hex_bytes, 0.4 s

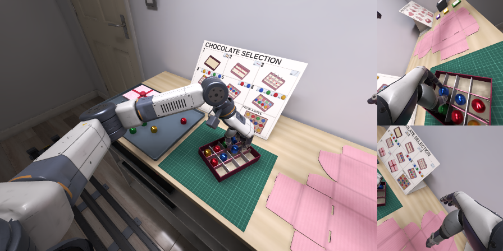R 420 211 245, 0 100 0, 27 0 96, 96, tips 15 -12 123, 21 106 124, 4 106 125, -13 107 122, -28 104 102. L 164 433 338, -1 100 0, -96 -1 29, 11, tips 15 -28 124, 15 -64 125, 7 -45 63, -10 -43 56, -22 -42 51. Base. Head 15 44. Camera 483, 0 70 72, 100 0 0

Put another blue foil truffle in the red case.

8008008008008008000008008008008008008008008008008008008008008008008047FC89D800800800FFF80582180E8027D280480080E82780281382B80780D81B800800800800800
